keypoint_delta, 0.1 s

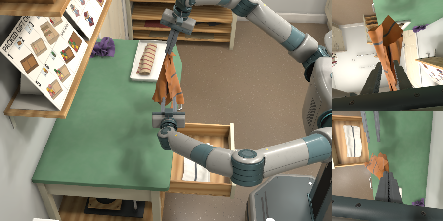R -5 955 1373, -27 96 2, -92 -27 28, 2. L -6 1132 1257, 1 15 99, -100 1 1, 33. Base. Camera 2195, -1 69 73, 100 2 0

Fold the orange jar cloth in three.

R500500500504501498496499501 L491499501508498501508499498 B500500500
